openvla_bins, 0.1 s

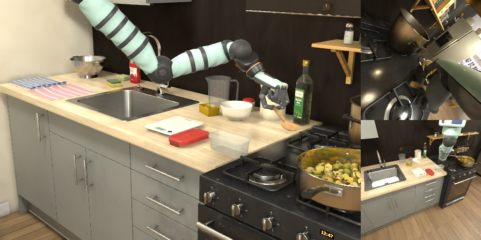R 318 -30 1518, 2 100 7, 92 1 -39, 0, tips 15 36 107, 22 55 109, 5 45 62, -12 43 55, -28 40 51. Base. Camera 1530, 0 -96 -30

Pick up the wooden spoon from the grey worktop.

128 128 128 128 128 128 0 128 128 128 128 128 128 128 128 128 128 128 128 128 128 128 134 105 136
